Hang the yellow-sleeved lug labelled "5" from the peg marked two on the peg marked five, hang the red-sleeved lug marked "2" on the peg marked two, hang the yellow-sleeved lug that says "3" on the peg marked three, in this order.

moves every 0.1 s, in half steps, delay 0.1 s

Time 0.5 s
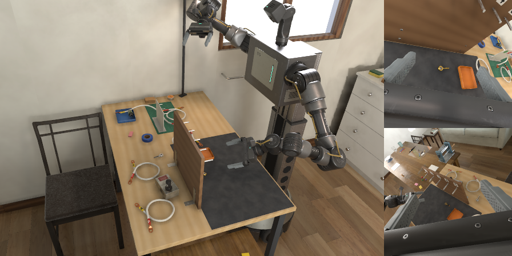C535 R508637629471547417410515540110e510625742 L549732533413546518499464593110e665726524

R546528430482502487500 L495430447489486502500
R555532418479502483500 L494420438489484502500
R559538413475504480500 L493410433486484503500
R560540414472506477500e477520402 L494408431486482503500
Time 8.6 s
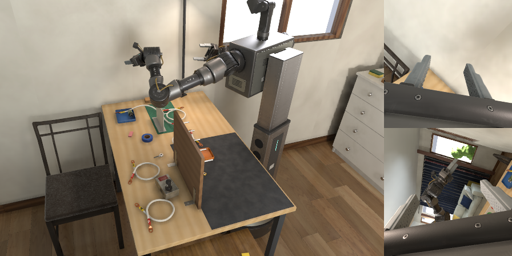C535 R513685730408486463471588538110e618742763 L412687688429539558556482581053e466691594

L443598510508448490500
L450606507504448489500
L457608505499448485500
L468610505495450479500
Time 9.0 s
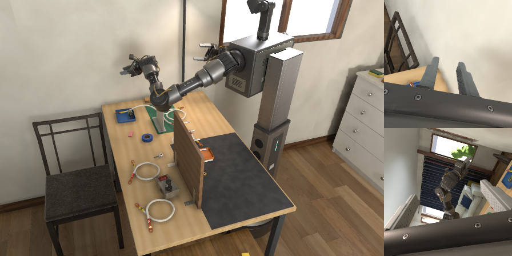C535 R513685730408486463471588538110e618742763 L398710691414544527517474595032e467707611

L476616508493454474500
L486614508490458470500
L494618504487460467500
L504618500486462465500
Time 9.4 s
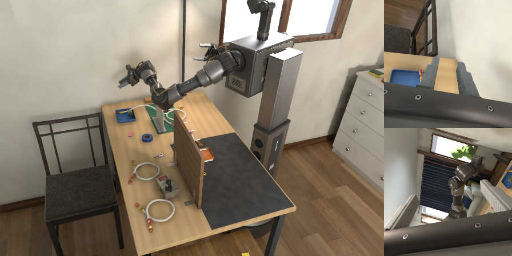C535 R513685730408486463471588538110e618742763 L394732692419559500484479596032e468713626

L511616493484464464500
L516604491485468466500
L517588489485472471500
L514562490491480479500
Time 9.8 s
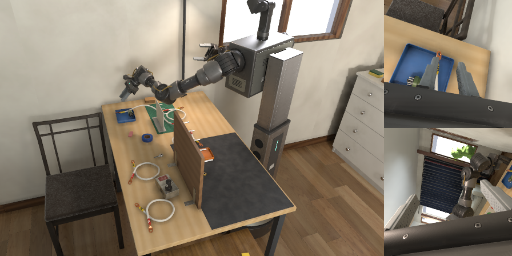C535 R513685730408486463471588538110e618742762 L396758691443577471454499589032e471714648

L509538493494488487500
L506518496
hold
hold
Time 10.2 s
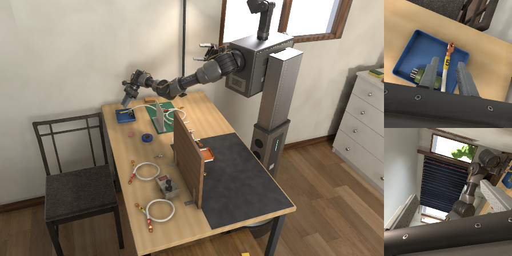C535 R513685730408486463471588538110e618742763 L397766690452580464448507585032e471713652

hold
L495504496500500500490
L489512494
L483522489498500499500
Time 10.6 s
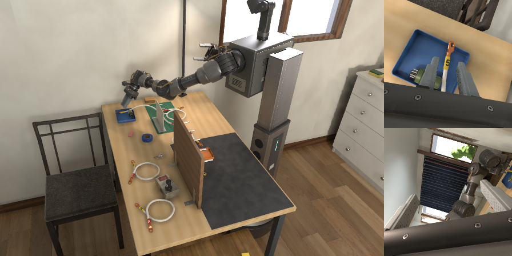C535 R513685730408486463471588538110e618742763 L397766690452580464448507585027e471713652

L479530488
L483530489
L488528491
L496524494
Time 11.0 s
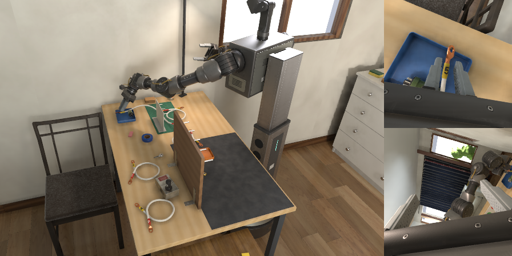C535 R513685730408486463471588538110e618742763 L393773687452580463448508585022e470710654

L499520497
L500514500
L500510500
L500504500
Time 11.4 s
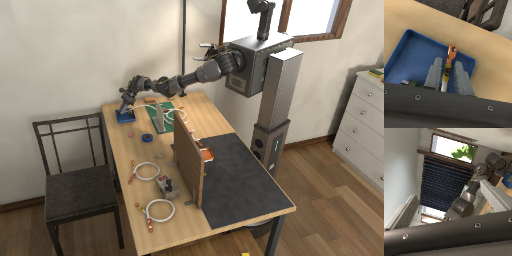C535 R513685730408486463471588538110e618742763 L392777687452580464448508585022e470710656

hold
L501500498500500500478
hold
hold
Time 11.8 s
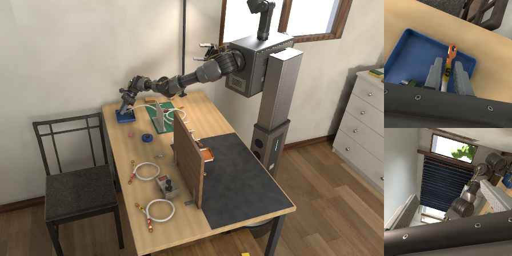C535 R513685730408486463471588538110e618742763 L393777687452580464448508585010e471710656

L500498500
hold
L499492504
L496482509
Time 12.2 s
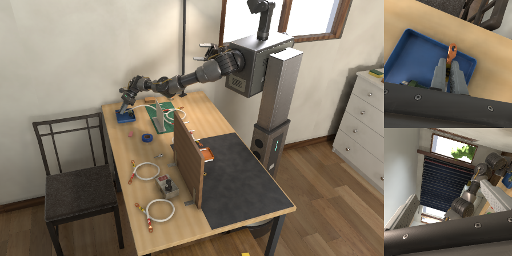C535 R513685730408486463471588538110e618742763 L392776687452580464448508585009e470710656

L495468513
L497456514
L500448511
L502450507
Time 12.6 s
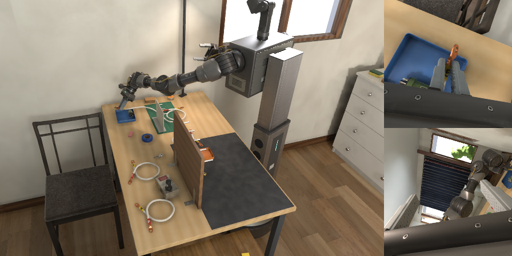C535 R513685730408486463471588538110e618742763 L392768690452580464448508585012e469708656

L500460504
L501474503e501504498
hold
L502496501
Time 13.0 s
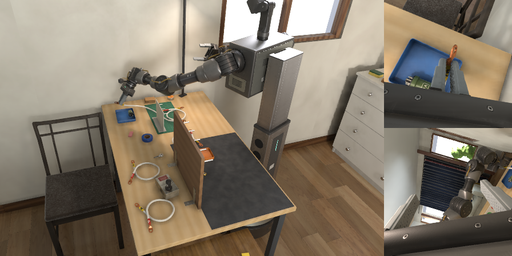C535 R513685730408486463471588538110e618742763 L392762690452580464448508585009e469708655

hold
hold
hold
hold
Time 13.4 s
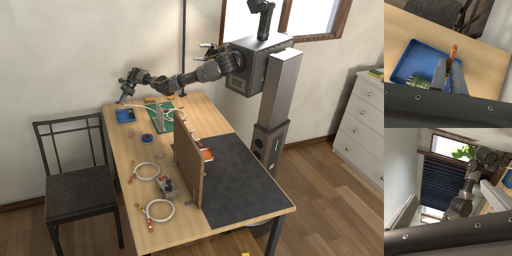C535 R513685730408486463471588538110e617742763 L392762690452580464448508585009e469708655

L504496501503502503500
L507490505508504507500
L510478508514506514500
L515468510518510520500
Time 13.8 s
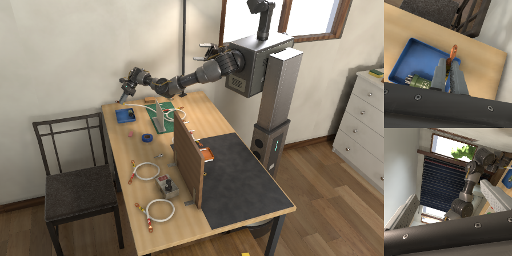C535 R513685730408486463471588538110e617742763 L393760691448579468450502586009e469710652

L518458513523514524500
L521452517526518527500
L523448519529518530500
L523448519529518530500
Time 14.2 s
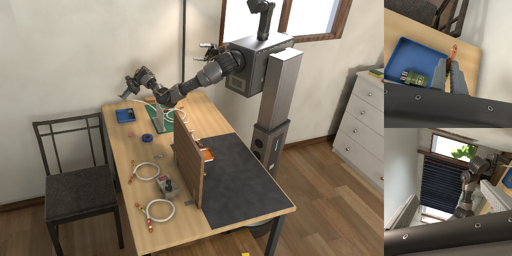C535 R513685730408486463471588538110e617742763 L398749695429570491463475590009e472719634

L522444521530520528500
L523440524528522528500
L525438524528522528500
L524434526531522527500
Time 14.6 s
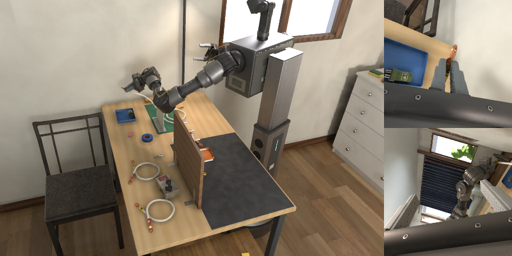C535 R513685730408486463471588538110e617742763 L402739699418556512481454587009e470715621

L524432526531524525500
L525426524529526524500
L525418524529526524500
L526412527530526522500
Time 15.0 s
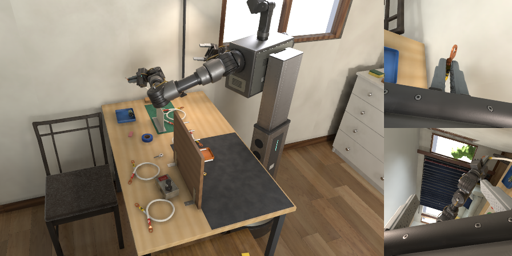C535 R513685730408486463471588538110e618742763 L408724705414535537506435576009e464699608

L525406529531524520500
L527402531530524516500
L528398532530524511500
L533400532529522509500
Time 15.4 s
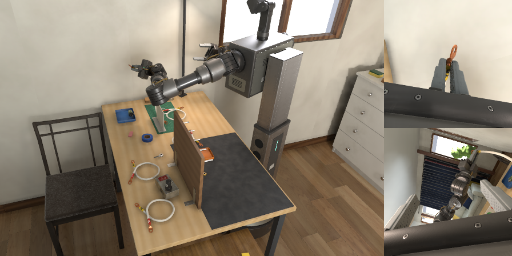C535 R513685730408486463471588538110e617742763 L414701712420512559529421554009e463692603

L534402530529520507500
L536400529531520503500
L535402526530518499500
L539404528530518499500
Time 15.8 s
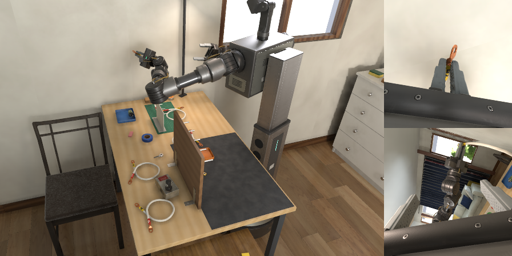C535 R513685730408486463471588538110e617742763 L422680718429496571537413532009e462689603

L539406526530516499500
L540412524529512498500
L535424520525510497500
L529440515520508497500e493498523
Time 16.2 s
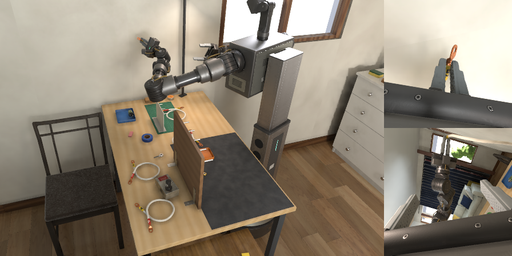C535 R513685730408486463471588538110e617742763 L430662723436482575538408509009e460688607

L518460509516504497500e496498518
L511476504511502500500
L506488502504502500500
hold
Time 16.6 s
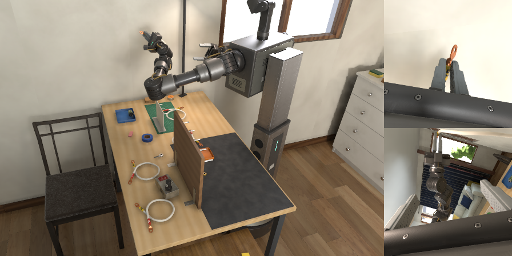C535 R513685730408486463471588538110e618742762 L433656724438476575537407501009e460688610

hold
hold
hold
L502500501
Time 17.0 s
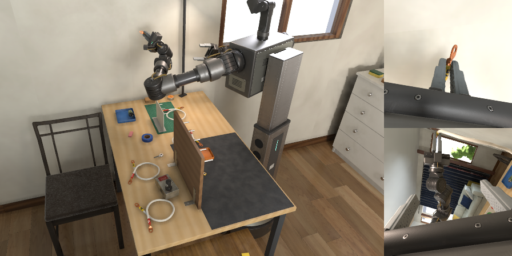C535 R513685730408486463471588538110e618742762 L433656724438476575537407502009e460688609

hold
hold
hold
hold
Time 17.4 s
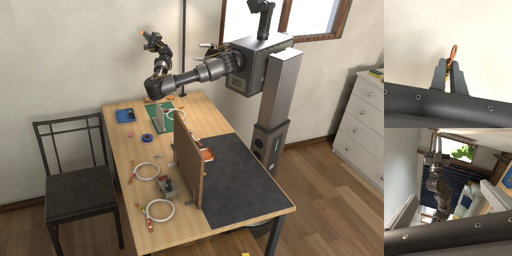C535 R513685730408486463471588538110e618742762 L433656724438476575537407502009e460688610

hold
hold
hold
L500498500
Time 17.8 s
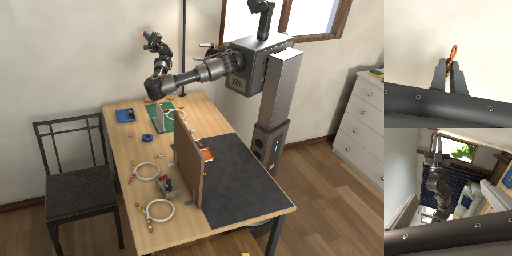C535 R513685730408486463471588538110e618742762 L433656724438476575537407502009e460688610

hold
hold
hold
hold
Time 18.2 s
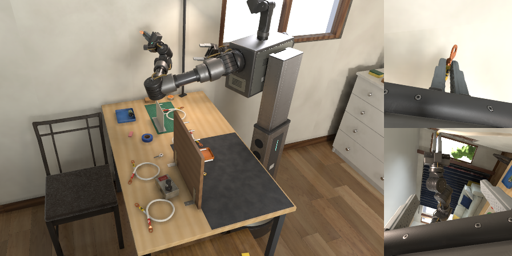C535 R513685730408486463471588538110e618742762 L433656724438476575537407502009e460688610

hold
hold
hold
hold
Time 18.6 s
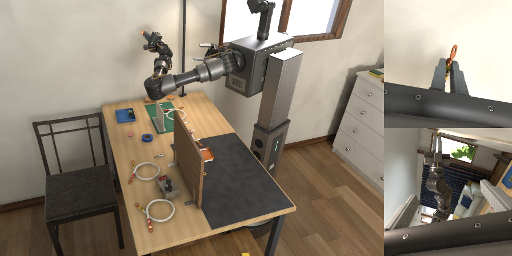C535 R513685730408486463471588538110e618742762 L433656724438476575537407502009e460688610

hold
hold
hold
hold
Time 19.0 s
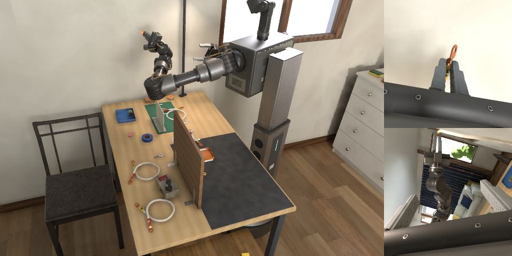C535 R513685730408486463471588538110e618742762 L433656724438476575537407502009e460688610

hold
hold
hold
hold
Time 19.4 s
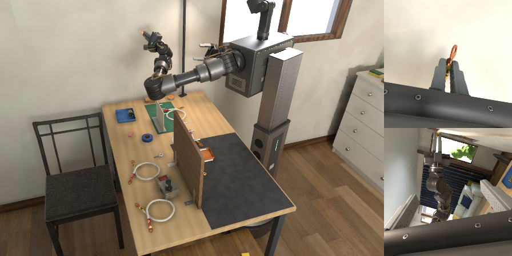C535 R513685730408486463471588538110e618742762 L433656724438476575537407502009e460688610

hold
hold
hold
hold
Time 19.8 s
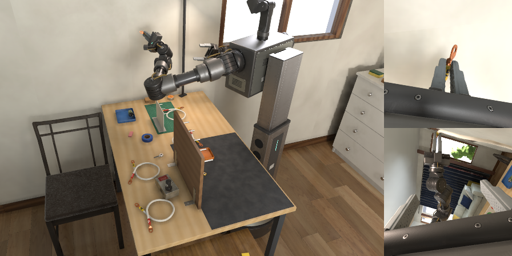C535 R513685730408486463471588538110e618742762 L433656724438476575537407502009e460688610

hold
hold
hold
hold
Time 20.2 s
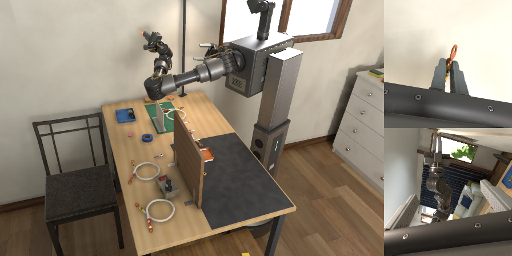C535 R513685730408486463471588538110e618742762 L433656724438476575537407502009e460688610

hold
hold
hold
hold
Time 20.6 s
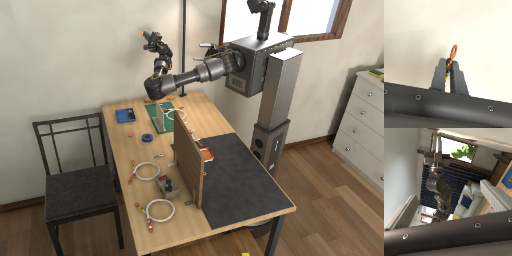C535 R513685730408486463471588538110e618742762 L433656724438476575537407502009e460688610

hold
hold
hold
hold
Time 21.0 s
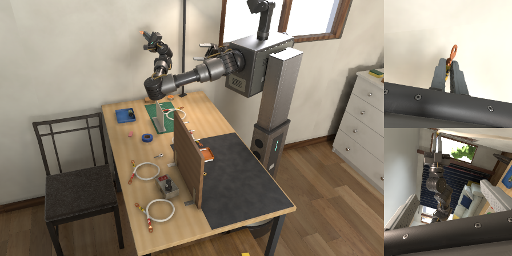C535 R513685730408486463471588538110e618742762 L433656724438476575537407502009e460688610

hold
hold
hold
hold
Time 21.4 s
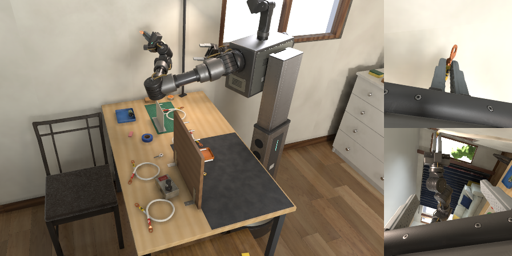C535 R513685730408486463471588538110e618742762 L433656724438476575537407502009e460688610

hold
hold
R500496500 L500496500
R500486500e500486500 L500484500e499488502
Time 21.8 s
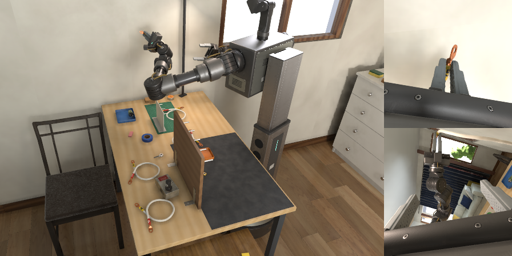C535 R513685730408486463471588538110e618742762 L433656724438476575537407502009e460688610

R502468501e501470498 L500468500e499470502
R503454499e499456502 L503454499e500456500
R503448499e496452505 L503446499e497452501
R502448501e496452505 L503446499e497452501
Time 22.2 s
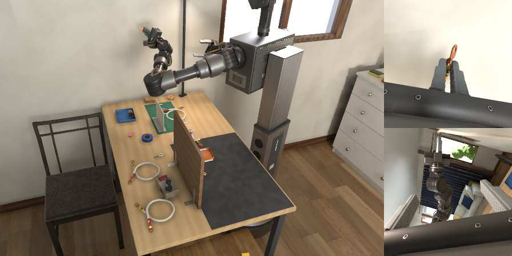C535 R513676730408486463471588538110e617734763 L433647724438476575537407501009e459680610

R500456500e499456502 L502454501e500456500
R500468500e506462496 L500466500e502464501
R500482500e507476492 L500482500e502478501
hold
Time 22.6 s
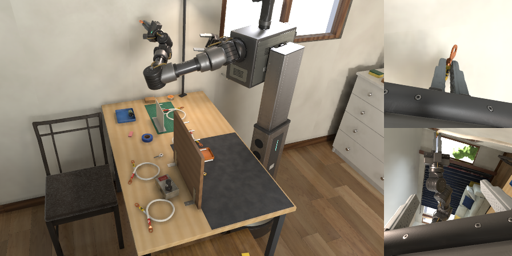C535 R513669730408486463471588538110e618726763 L433639724438476575537407502009e460672609

hold
hold
hold
hold
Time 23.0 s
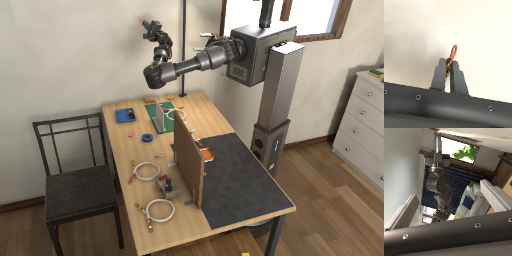C535 R512669730408486463471588538110e618726763 L433640724438476575537407502009e460672610

B499500501
B494500507
B485500518
B475499531
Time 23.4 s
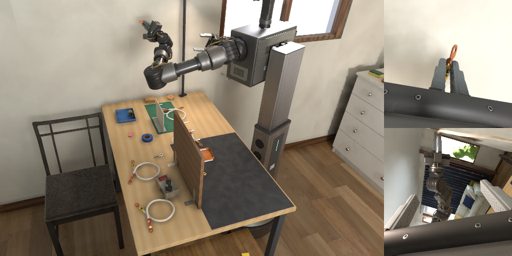C535 R512669729409486462471588537110e618726762 L433640722437477574537407502009e461672608

R504496489 L505494487 B465499543
B456498552
R505496491 L506494489 B449497561
B444496568
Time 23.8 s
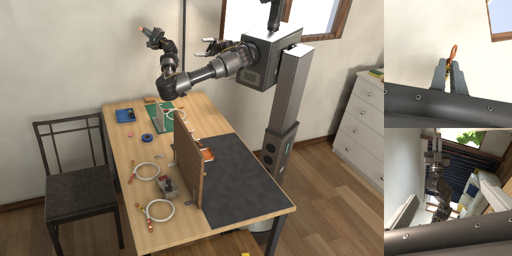C535 R516669703415486450466588533110e616726752 L438640686428476565537407507009e478672581

B438496573
L504498500 B435496576
R508496497 B435495576
B434495579
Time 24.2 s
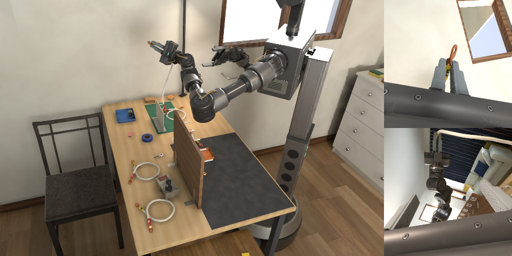C535 R532669659430486430458588524110e616726730 L461640622414476545534407516009e531672527

B435495575
B440496568
B445496564
B453497555
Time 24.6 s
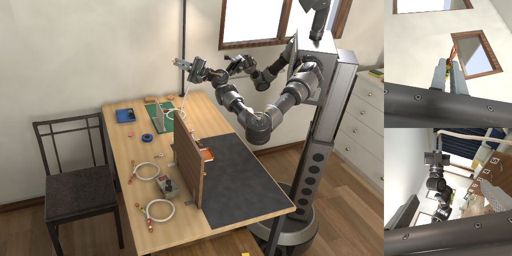C535 R552669628445486418454588515110e620726716 L489640578407476528530407522009e570672502

R495502507 B459498547
L493500506 B469498535
B479499525
R493502506 B488499513
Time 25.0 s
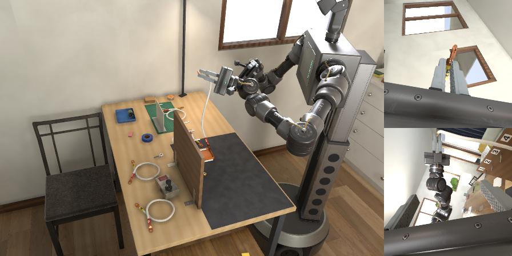C535 R569669610456486411453588509110e625726705 L513639552404476515527407526009e607672486

L491502507
hold
hold
hold
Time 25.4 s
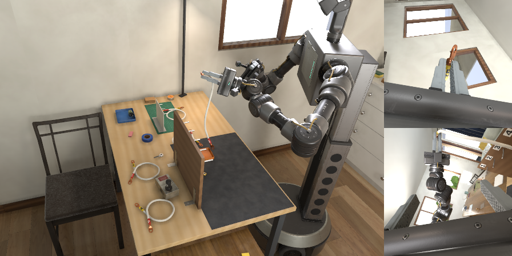C535 R570669610457486411453588508110e626726704 L514640552404477514526407526009e612672485

L505498498502500501500
L504498500
hold
hold
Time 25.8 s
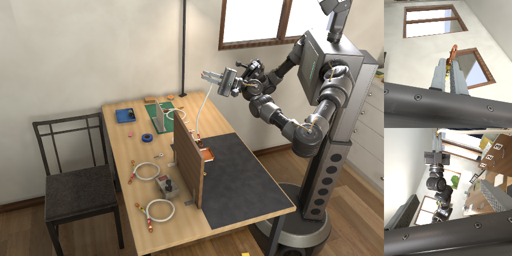C535 R570669609457486411453588508110e626726704 L515640551404476514527407526009e612672485

hold
hold
B500500500
hold
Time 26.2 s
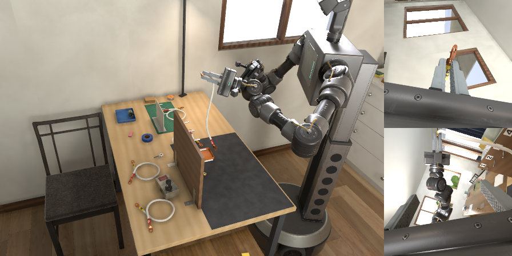C535 R570669609457486411453588508110e626726704 L515640551404476514527407526009e612672485

hold
hold
hold
hold
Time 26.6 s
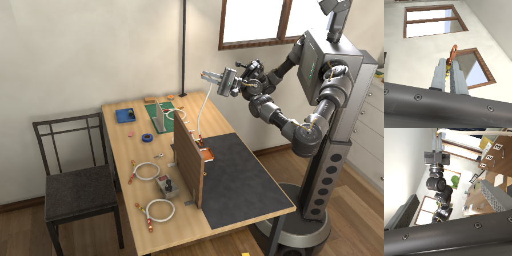C535 R570669609457486411453588508110e626726704 L515640551404476514527407526009e612672485

hold
hold
hold
hold
